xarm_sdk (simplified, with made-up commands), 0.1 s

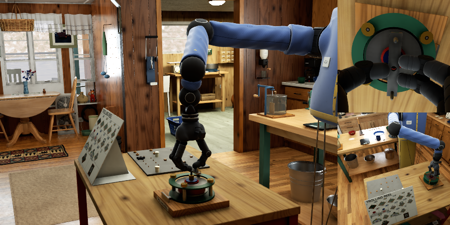R 760 109 968, -1 1 -100, 95 30 0, 11, tips 0 -17 159, 15 16 160, -15 16 160. Base. Camera 1013 1394 1396, -13 -98 -17, -99 14 -3
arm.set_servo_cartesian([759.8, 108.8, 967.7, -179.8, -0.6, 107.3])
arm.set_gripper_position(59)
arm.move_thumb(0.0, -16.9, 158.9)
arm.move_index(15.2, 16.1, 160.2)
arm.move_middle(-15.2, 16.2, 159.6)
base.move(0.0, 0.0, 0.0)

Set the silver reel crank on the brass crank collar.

arm.set_servo_cartesian([760.1, 109.5, 965.7, -179.9, -0.6, 107.2])
arm.set_gripper_position(0)
arm.move_thumb(0.0, -9.4, 154.4)
arm.move_index(15.2, 9.8, 157.0)
arm.move_middle(-15.2, 10.9, 157.1)
